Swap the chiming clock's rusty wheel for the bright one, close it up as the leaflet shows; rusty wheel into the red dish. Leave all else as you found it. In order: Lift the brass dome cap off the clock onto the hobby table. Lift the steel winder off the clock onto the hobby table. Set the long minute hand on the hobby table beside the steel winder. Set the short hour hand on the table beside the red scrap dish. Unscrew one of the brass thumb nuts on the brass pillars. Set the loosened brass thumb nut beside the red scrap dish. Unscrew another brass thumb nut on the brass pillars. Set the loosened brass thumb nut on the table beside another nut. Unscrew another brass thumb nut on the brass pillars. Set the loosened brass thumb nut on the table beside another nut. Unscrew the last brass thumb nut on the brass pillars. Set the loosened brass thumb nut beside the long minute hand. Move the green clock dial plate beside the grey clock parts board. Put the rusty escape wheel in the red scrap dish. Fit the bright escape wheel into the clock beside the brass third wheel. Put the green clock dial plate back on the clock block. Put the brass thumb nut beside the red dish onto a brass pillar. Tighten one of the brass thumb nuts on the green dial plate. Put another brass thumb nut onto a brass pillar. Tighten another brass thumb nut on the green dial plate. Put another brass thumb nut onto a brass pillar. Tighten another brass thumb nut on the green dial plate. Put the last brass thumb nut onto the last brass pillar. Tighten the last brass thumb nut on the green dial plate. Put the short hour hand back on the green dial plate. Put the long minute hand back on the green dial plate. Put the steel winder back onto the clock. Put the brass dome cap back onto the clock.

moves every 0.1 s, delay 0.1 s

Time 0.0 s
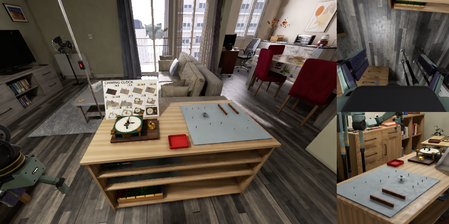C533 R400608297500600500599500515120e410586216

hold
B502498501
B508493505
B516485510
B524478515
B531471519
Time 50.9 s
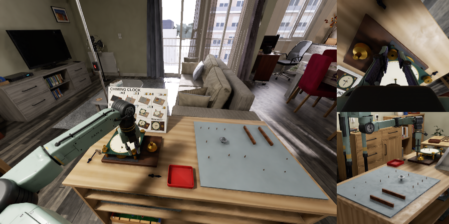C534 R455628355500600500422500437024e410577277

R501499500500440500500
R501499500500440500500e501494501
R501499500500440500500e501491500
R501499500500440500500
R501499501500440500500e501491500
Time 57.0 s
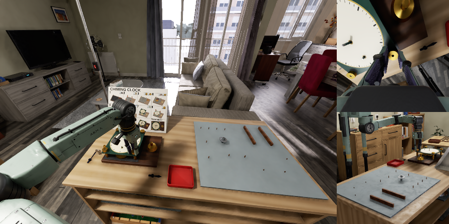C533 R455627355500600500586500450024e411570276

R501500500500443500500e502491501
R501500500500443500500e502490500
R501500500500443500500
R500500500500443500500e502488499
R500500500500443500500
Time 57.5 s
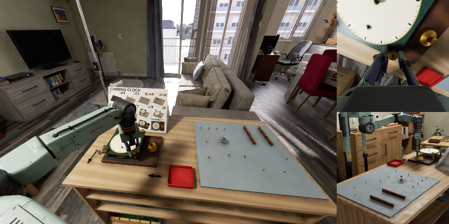C533 R455627355499600500592500538024e411566276

R500500500500443500500e503488500
R501500501500443499500
R501499501500444500500e503487499
R500499500500442500500
R500499500500442500500e504484498
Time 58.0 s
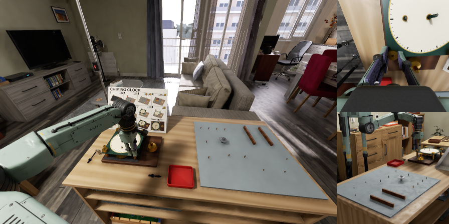C533 R455627355500600499506501600024e413560276

R500499500500446500500
R500498501500466500500
hold
hold
R500500500
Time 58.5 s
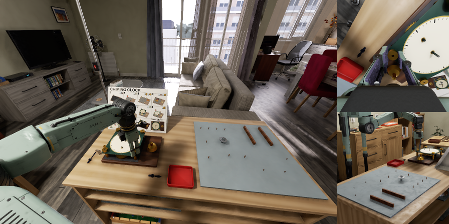C533 R455627355500600499438501579024e414555276

R500498500
R500491500501501500500
R502482500500505500500
R510480501500520500500e504492503
R519485502500537500500e504499509
R527492502500548500500e503506514
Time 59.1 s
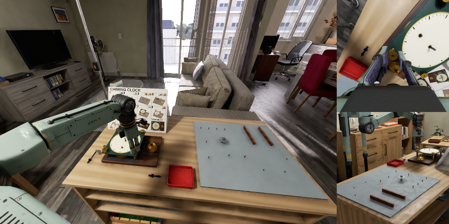C533 R456622355500600500443500582024e415553275

R531498502500552500500e503511518
R533502502500554500500e505513522
R533505502500554500500e505514521
R533506502500554500500e507514523
R533507502500554500500e508516524
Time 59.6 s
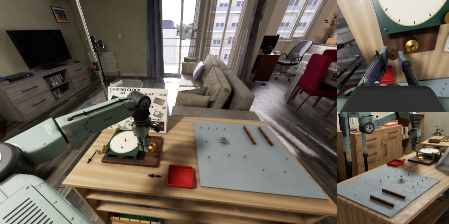C534 R473620356500600500537500593024e417558285

R533509502500554500500e509514523
R532511502500554500500e510515523
R532512502500554499500e511516523
R531513502500555499500e512514522
R531515502500555500500
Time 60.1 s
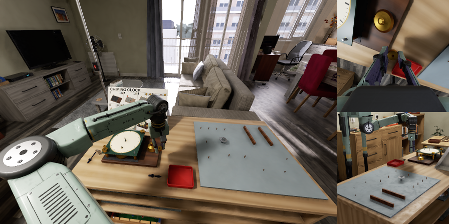C533 R488624357500600500595500531024e422566297

R529516502501553500500
R528518501500553500500e514515520
R526520501500554500500e515514519
R522522502500552500500e513515516
R518524501500549499500e510516512
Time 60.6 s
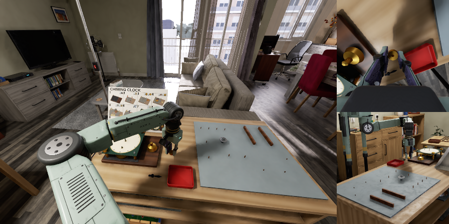C534 R504634358499600500573500432024e430573308

R511521501501539499500
R505516500501527499500
R502514500500514500500
R500513500500505500515
R500508500500501500514
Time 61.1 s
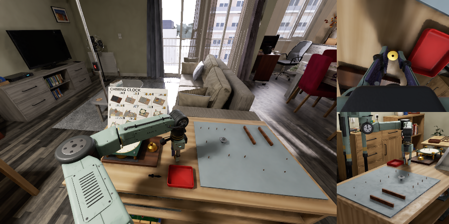C533 R510644358500600500521500402024e432580311

hold
hold
hold
hold
R500490500
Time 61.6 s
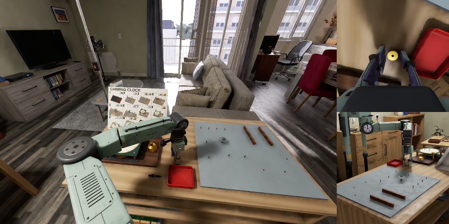C534 R510646358500600500520500402038e432581311

R499480500500501500500
R497468502500505500500e499482498
R492463506500513500504e499479497
R478464515500526500500e495484493
R464468525500539500500e492490490
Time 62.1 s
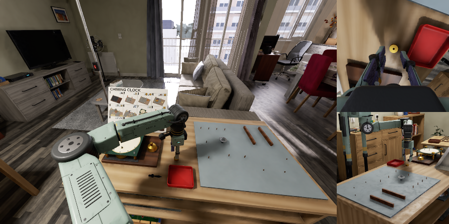C533 R508635359500600500511500401039e432575311

R456475530500544500500e492497491
R453478533500547500500e494497493
R452482533500546500500e496497495
R451484534501547501500e499499499
R450486535501548501500e501499501
